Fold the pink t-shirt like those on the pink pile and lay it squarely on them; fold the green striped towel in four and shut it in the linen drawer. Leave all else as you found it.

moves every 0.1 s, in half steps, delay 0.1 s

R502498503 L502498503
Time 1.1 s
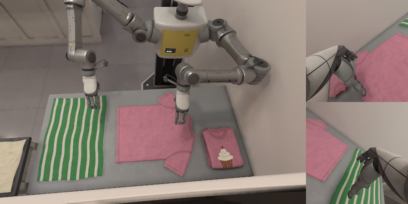C564 R429710360500600500503500400104t509490633i525612635m507613635r489613631e421613459 L537707337500600500497500600104t509510633i525388635m506387635r489387631e624657369

R502496499497500499500
R500488488492500498500
R496478470482502494500
R489464448470502490500e463538508
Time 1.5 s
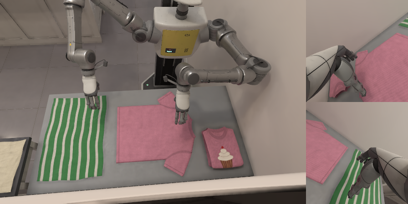C564 R428709358501600497503497400104t509490633i525612635m507613635r489613631e420614459 L537707338500600500497500600104t509510633i525388635m506387635r489387631e624657369

R481454430460506489500
R466446418453512489500
R454446409451518488500
R442456404454524490500e426610486
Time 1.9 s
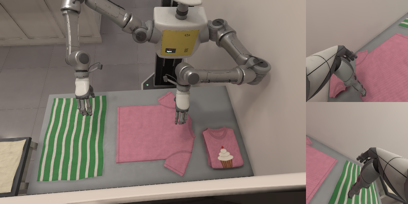C564 R423699342508595469496470405104t509490633i525612635m507613635r489613631e411624461 L537706338500600500497500600104t509510633i525388635m506387635r489387631e624657369

R436478406463530492500e429622468
R443514411480532494500e439628446
R466542410495530496500e453630419
R500572416513522499500e471622398
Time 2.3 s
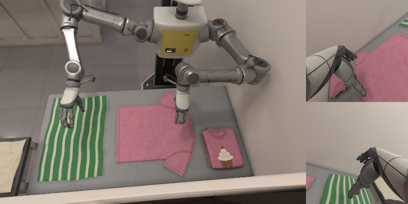C564 R411697322506586449476452416104t509490633i525612635m506613635r489613631e398645456 L537707338500600500497500600104t509510633i525388635m506387635r489387631e624657369

R539588422527510502500e490606384 L503498501
R580590432537496503500
R609582445542484507500
R626568461541474510500
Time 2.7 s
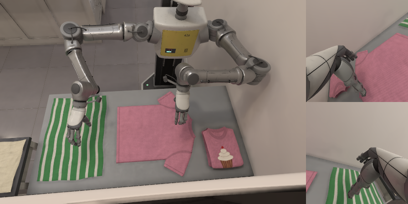C564 R420715307505594467473470409104t509490633i525612635m506613635r489613631e395666435 L537707337500600500497500600104t509510633i525388635m506387635r489387631e624657369

R630552475540468511500
R618536486534468510500
R597522495526470508500
R568512501518478506500
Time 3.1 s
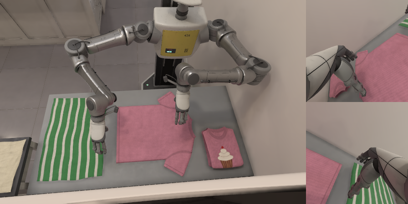C564 R445726303502600494495494400104t509490633i525612635m506613635r489613631e402674413 L537707337500600500497500600104t509510633i525388635m506387635r489387631e624657369

R538504505509488504500
R515500505
hold
hold
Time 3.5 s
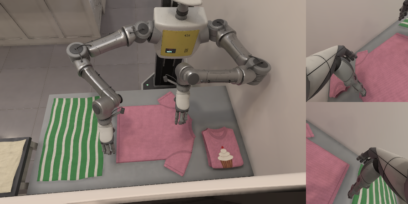C564 R451727304500600500503500400104t509490633i525612635m506613635r489613631e406675407 L537707337500600500497500600104t509510633i525388635m506387635r489387631e623657369

hold
hold
R503496501
R504494502
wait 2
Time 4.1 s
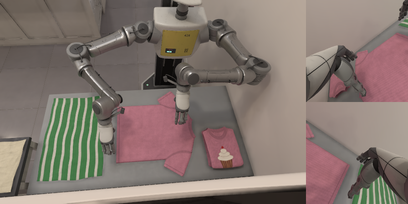C564 R452727303500600500503500400104t509490633i525612635m506613635r489613631e406675407 L537707337500600500497500600104t509510633i525388635m506387635r489387631e624657369

R502496503
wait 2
R504498502 L504498502 B500499500
R507498503 L507498503 B500498500
R508498502 L509498504 B500497500
R511498503 L511498503 B500496500
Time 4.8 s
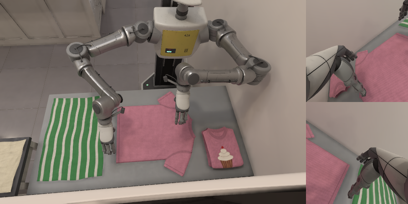C564 R452727304500600500503500400104t509490633i525612635m506613635r489613631e406675407 L537707337500600500497500600104t509510633i525388635m506387635r489387631e624657369

R513496502 L513498502 B500494500
R515496502 L515498502 B500493500
R516498504 L518498503 B500492500
R521498504 L521498504 B500491500
